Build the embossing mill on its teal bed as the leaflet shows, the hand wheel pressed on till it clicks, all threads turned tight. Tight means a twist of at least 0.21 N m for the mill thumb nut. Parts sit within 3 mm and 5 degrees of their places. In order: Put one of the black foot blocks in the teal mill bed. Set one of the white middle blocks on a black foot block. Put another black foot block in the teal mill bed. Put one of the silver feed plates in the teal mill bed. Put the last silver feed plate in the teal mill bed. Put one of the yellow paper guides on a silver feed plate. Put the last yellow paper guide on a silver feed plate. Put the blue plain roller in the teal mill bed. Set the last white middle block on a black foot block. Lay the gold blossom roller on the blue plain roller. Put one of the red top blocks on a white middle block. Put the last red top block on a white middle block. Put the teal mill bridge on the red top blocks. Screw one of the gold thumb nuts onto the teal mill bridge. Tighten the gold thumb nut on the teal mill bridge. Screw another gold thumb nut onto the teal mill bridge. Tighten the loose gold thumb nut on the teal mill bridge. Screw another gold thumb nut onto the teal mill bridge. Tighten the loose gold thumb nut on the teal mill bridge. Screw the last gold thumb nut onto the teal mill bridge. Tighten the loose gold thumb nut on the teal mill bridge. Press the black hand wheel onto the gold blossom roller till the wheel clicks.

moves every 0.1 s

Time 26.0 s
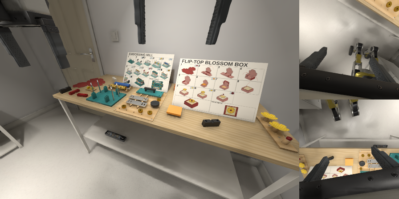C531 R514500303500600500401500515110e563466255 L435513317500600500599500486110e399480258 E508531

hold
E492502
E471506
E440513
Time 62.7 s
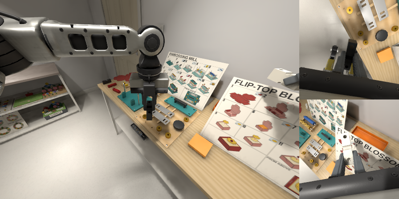C537 R600531314499578563600500501020e632531231 L502561320500600500600500500019e432505301 E500537

R499500500 B500500569
B500500574
B500500578
B499500580
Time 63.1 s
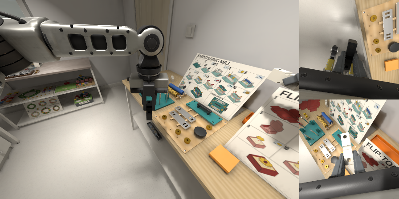C537 R600531314499578563600500501020e632531231 L502561320500600500600500500019e432505301 E500537

L499499500 B499500580
B499500579
B500500577
B500500574
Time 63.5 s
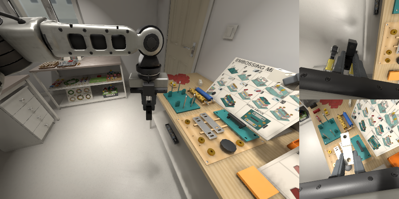C537 R600531314500578563600500501020e632531231 L502561320500600500600500500019e432505301 E500537

B500500569
B499500562
L501500500 B499500555
B500500547
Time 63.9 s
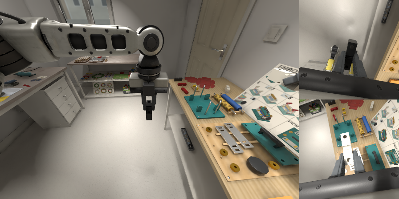C537 R600531314500578563600500501020e632531231 L502561320500600500600500500019e432505301 E500537

B500500538
R501500500 B500500527
B500500517
R501500498 L501500499 B501500508
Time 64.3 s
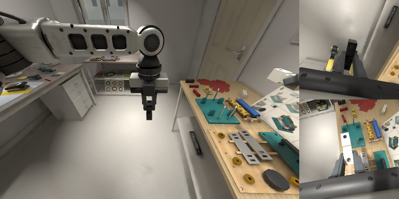C537 R600531314500578563600500501020e632531231 L502561320500600500600500500019e432505301 E500537

R501500499 L501500500 B505500505
B514500510
L500500501 B525500518
B536501527
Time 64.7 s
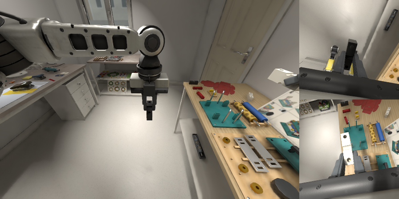C537 R601531314499578563600500501020e632531231 L502561320500600500600500500019e432505301 E500537

R499500502 B544501533
B552502539
R499500501 B558502544
L499500501 B563503548
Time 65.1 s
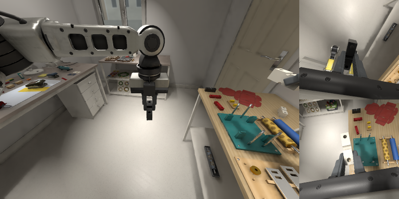C537 R600531314499578563600500501020e632531231 L502561320500600500600500500019e432505301 E500537

B566503550
L499500500 B568503551
B568503551
B567503550
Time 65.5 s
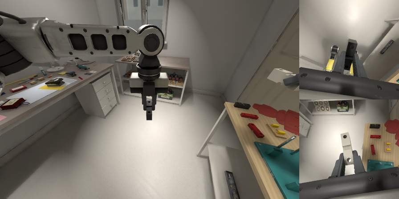C537 R600531314500578563600500501020e632531231 L502561320500600500600500500019e432505301 E500537

B563503548
B558503544
B552502539
B545502534
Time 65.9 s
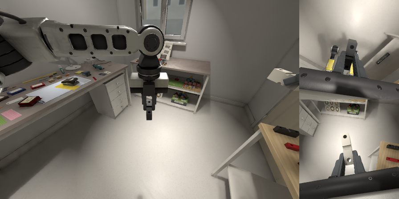C537 R600531314500578563600500501020e632531230 L502561320500600500600500500019e432505301 E500537

B536501528
B526500520
R501499498 B515500512
L502499498 B506500504
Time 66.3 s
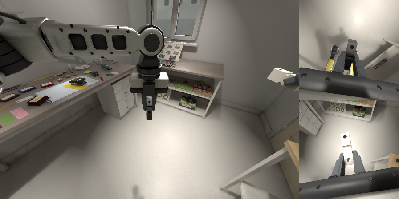C537 R600531314500578563600500501020e632531230 L502561320500600500600500500019e432505300 E500537

B501500497
B501500492
B502500487
B504500481
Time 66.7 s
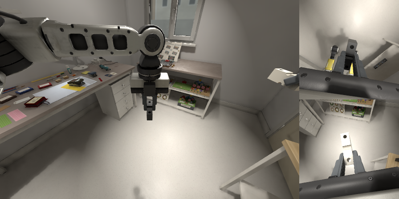C537 R601531314500578563600500501020e632531230 L502561320500600500600500500019e432505301 E500537

B505500475
R501500499500501500500 B506500470
B507500466
B508500461
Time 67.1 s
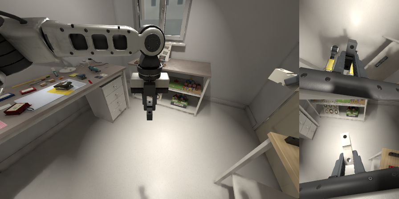C537 R601531313500578563600500500020e632531230 L502561320500600500600500500019e432505301 E500537

B509499456
B510499451
L501500500 B510499446
B511500442
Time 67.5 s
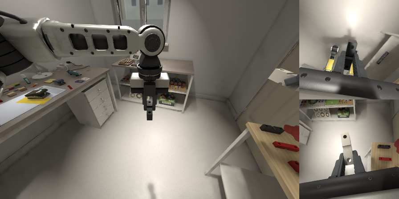C537 R601531313500578563600500500020e632531230 L502561320500600500600500500019e433505301 E500537

R500500499 B511500439
B512499435
B513499431
R501500500 B514499428
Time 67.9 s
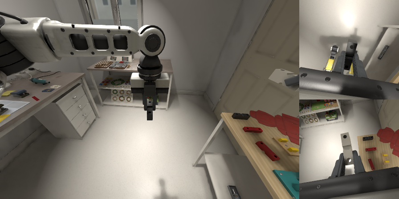C537 R601531313500578563600500500020e632531230 L502561320500600500600500500019e433505301 E500537

B514499425
B515499422
L501499500 B515499420
B515499418
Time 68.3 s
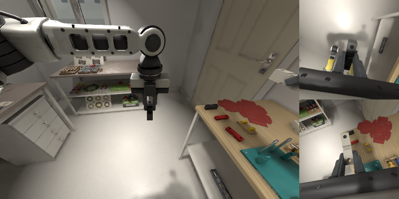C537 R601531313500578563600500500020e632531230 L502561320500600500600500500019e433505301 E500537

B516499417
B516499415
R500500500 B516499414
B516498413
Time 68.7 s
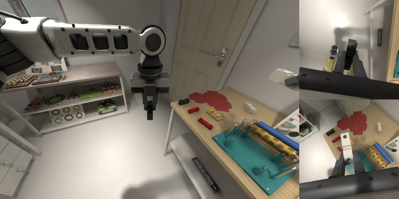C537 R601531313500578563600500500020e632531230 L503561320500600500600500500019e433505301 E500537

B517498413
B517499413
B516499414
B516499415
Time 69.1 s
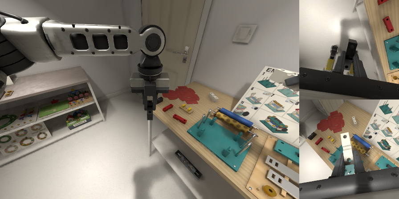C537 R601531313500578563600500500020e632531230 L503561320500600500600500500019e433505301 E500537

B516499415
B516499416
B515499418
B515499421
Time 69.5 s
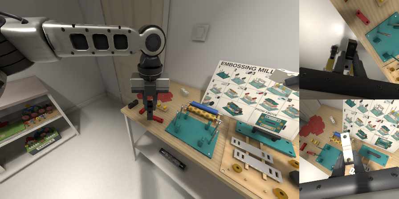C537 R601531313500578563600500500020e632531230 L503561320500600500600500500019e433505301 E500537

L500500500 B514499423
B514499426
B514499429
B513499432
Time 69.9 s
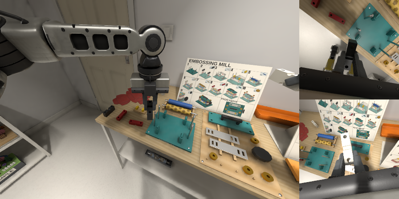C537 R601531313500578563600500500020e632531230 L503561320500600500600500500019e433505301 E500537

B512499435
B511499439
B511499443
B510500447
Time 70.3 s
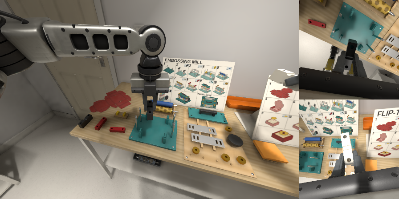C537 R601531313500578563600500500020e632531230 L503561320500600500600500500019e433505301 E500537

L499500500 B509500452
B508500457
B508500461
R499500501 B507500466
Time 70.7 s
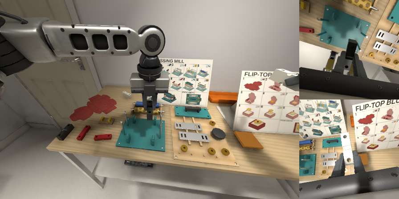C537 R601531313500578563600500500020e632531230 L502561320500600500600500500019e432505301 E500537

B505500471
B504499477
B503500482
R500500501 L499500500 B503500487
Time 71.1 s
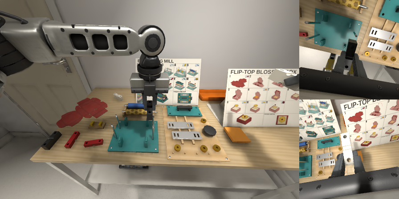C537 R601531313500578563600500500020e632531230 L502561320500600500600500500019e432505301 E500537

B502500493
hold
hold
hold
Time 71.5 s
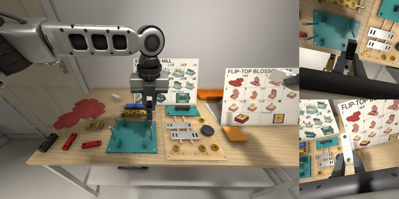C537 R601531314500578563600500500020e632531231 L502561320500600500600500500019e432505301 E500537

L502507501
L504514503
L504518503500501500500
L504517503
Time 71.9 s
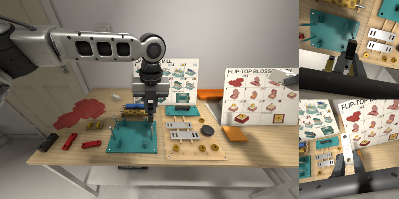C537 R601531314500578563600500500020e632531230 L503566321500600500600500499019e433508302 E500537

L504515502
L503512502501500500500
L502508501
L501505500
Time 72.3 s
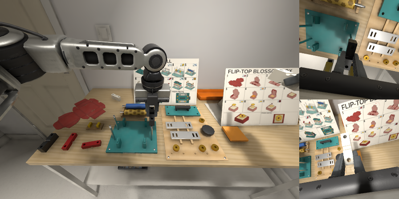C537 R601531314500578563600500500020e632531231 L505571321500600501600500499019e435511303 E500537

L500503500
hold
hold
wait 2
L500501500
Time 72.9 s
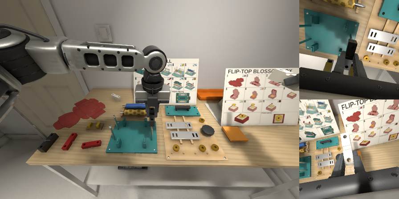C537 R601531314500578563600500500020e632531231 L505572321500600501600500499019e435511303 E500537

L500503501
L500505501
L500505500
L500505500
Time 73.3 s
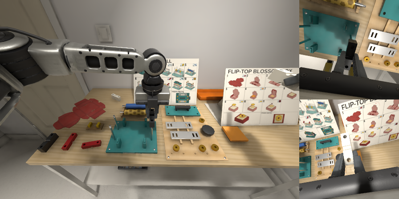C537 R601531314500578563600500500020e632531230 L505574322500600501600500499019e435512303 E500537

L500505500
L500505500
L500504500
L500503500
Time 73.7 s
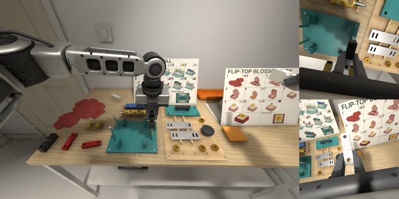C537 R601531314500578563600500500020e632531231 L505576322500600501600500499019e435513304 E500537

hold
hold
hold
L500509500
L500518500
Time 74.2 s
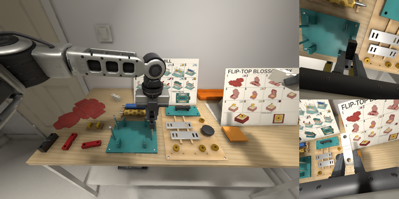C537 R601531314500578563600500500020e632531231 L505578322500600501600500499019e435514304 E500537

L500525500e502508502
L500528500
L500529499
L500528499
